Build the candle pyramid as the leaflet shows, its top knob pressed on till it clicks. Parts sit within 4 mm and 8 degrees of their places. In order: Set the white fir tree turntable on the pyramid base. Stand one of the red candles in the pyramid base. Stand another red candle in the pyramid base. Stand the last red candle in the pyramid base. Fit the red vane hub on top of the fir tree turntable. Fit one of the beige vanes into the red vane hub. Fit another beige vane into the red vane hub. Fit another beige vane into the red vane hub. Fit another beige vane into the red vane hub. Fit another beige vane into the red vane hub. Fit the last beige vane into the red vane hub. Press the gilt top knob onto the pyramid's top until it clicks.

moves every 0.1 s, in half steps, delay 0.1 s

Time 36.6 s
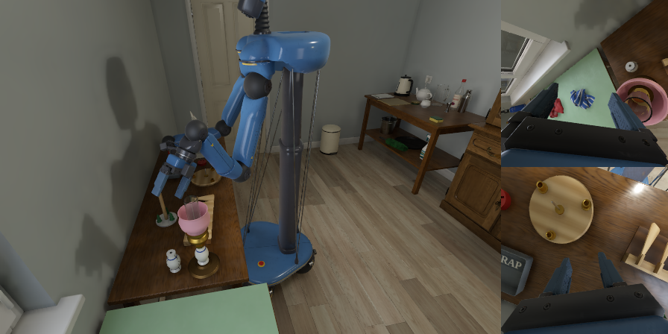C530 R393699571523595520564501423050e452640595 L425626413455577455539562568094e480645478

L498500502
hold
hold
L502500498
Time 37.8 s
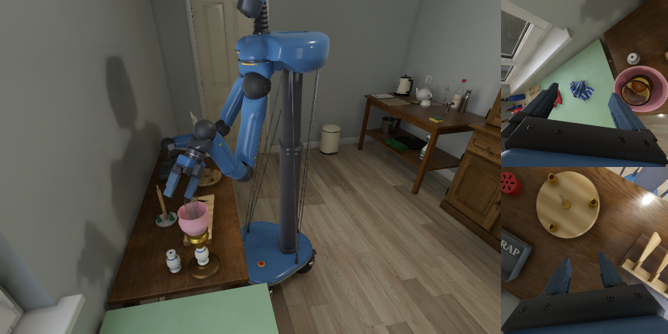C530 R392698568520594528579502439050e451638592 L437627411461577450531563571094e484646479

R496490466512444496500 L616506481498470500500
R494490468512444498500 L614508485498468498500
R492490466510444498500 L614510487498468498500
R494490466512444500500 L616512487498466498500
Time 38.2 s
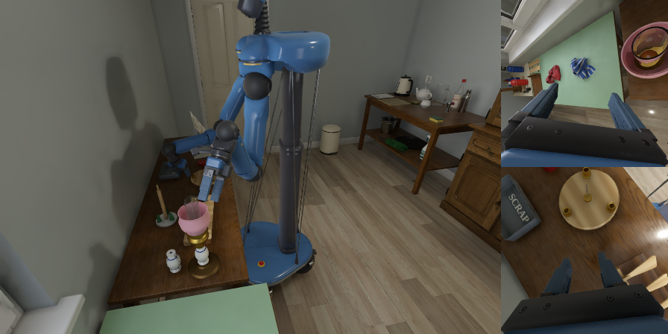C530 R391696560506590542598503479050e451635584 L463629407473576441515563576094e493649484

R494488466512444502500 L616512485498466498500
R494488464512444502500 L618512487498466500500
R494488462510444502500 L618512487498466500500
R494488462510444502500 L616512487496466498500
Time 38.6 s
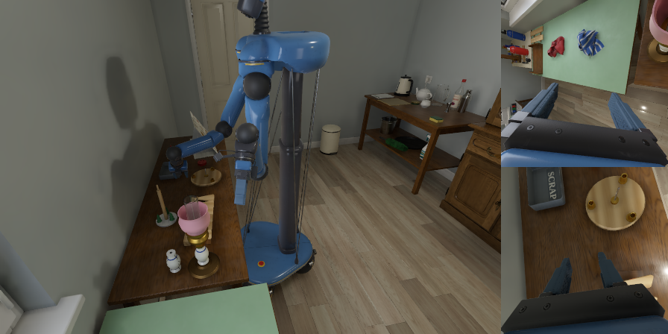C530 R390694552486586549598504522050e455635579 L488631404489576436495564576094e500651489

R492488460510444504500 L610510485496468498500
R490488458510444504500 L602506481496470498500
R492486458510444506500 L578502479496478498500
R492484454508444506500 L550500480498486498500
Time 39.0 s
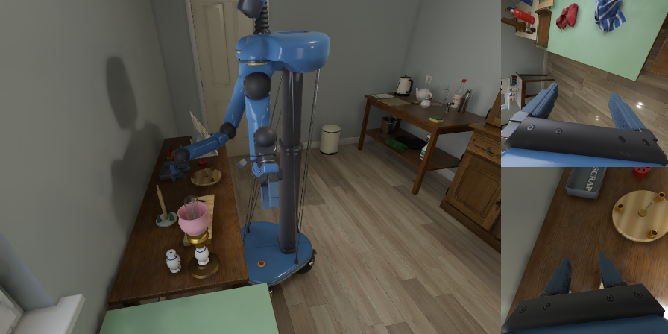C530 R388691543464582544579502561050e460637577 L511633401504574433479566572094e504651491

R494486452508444506500 L524498486
R494484450506444506500 L508498496
R494484448504444508500
R494484446504444508500
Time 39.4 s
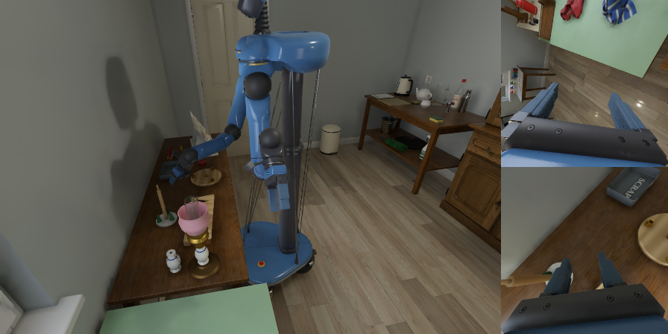C530 R387688532444578529547501588050e466640579 L516633398507574433476567571094e505651489

R496482442504444508500
R493480436502444508500
R495482432500444508500
R493482432500450508500
